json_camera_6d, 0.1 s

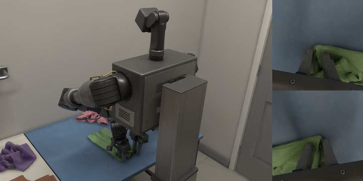R 1 341 1515, -16 94 31, 66 33 -68, 23. L -75 366 1454, 8 86 50, -65 -34 68, 23. Base. Camera 1755, 4 -91 -41
{"right": {"position": [0.001, 0.341, 1.515], "rotation": [0.737, -0.100, 0.668, 0.658, 0.334, -0.675], "gripper": 0.023}, "left": {"position": [-0.075, 0.366, 1.454], "rotation": [-0.753, 0.382, -0.536, -0.654, -0.338, 0.677], "gripper": 0.023}, "base": [0.000, 0.000, 0.000]}

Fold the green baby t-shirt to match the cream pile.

{"right": {"position": [-0.001, 0.342, 1.519], "rotation": [0.737, -0.101, 0.668, 0.658, 0.334, -0.675], "gripper": 0.019}, "left": {"position": [-0.077, 0.367, 1.457], "rotation": [-0.752, 0.383, -0.536, -0.654, -0.339, 0.676], "gripper": 0.019}, "base": [0.000, 0.000, 0.000]}
